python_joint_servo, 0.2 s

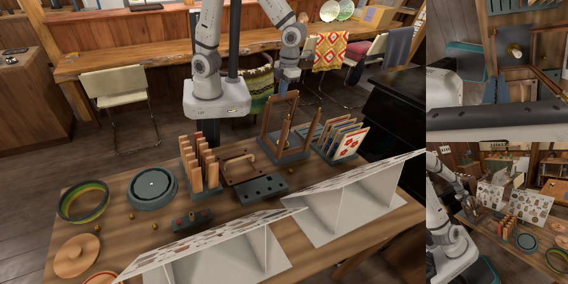R joints -52 6 128 0 46 -52, 289 297 258, 0 0 -100, 97 25 1, 3. Torso joints 544. Base. Camera 1044 -35 693, -74 4 -67, 7 100 -2
arm.servo_j([-0.914, 0.105, 2.226, -0.001, 0.805, -0.909])
arm.gripper.move(0.003)
torso.move(0.544)
base.move(0.000, 0.000, 0.000)

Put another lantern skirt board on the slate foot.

arm.servo_j([-0.914, 0.138, 2.245, -0.001, 0.754, -0.909])
arm.gripper.move(0.006)
